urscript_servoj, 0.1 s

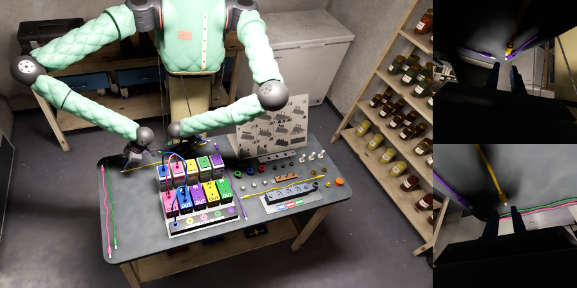R joints 83 53 -124 122 -128 89 -18, 564 -357 59, 7 -49 -87, 99 14 0, 26. L joints 88 5 -132 112 -78 86 39, 423 24 59, -32 63 -70, -89 -45 0, 23. Torso joints 861. Base. Camera 1426 -118 1210, -64 14 -76, 13 99 8
servoj([1.4498, 0.9322, -2.1580, 2.1271, -2.2291, 1.5457, -0.3166]) # right
rq_move(194) # right
servoj([1.5290, 0.0886, -2.2995, 1.9487, -1.3563, 1.4946, 0.6750]) # left
rq_move(201) # left
set_torso([0.861])
set_base([0.000, 0.000, 0.0000])

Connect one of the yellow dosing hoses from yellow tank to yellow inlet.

servoj([1.4450, 0.9287, -2.1586, 2.1199, -2.2318, 1.5391, -0.3168]) # right
servoj([1.5231, 0.0901, -2.2993, 1.9438, -1.3635, 1.4942, 0.6727]) # left
set_torso([0.862])
set_base([0.000, 0.000, -0.0003])
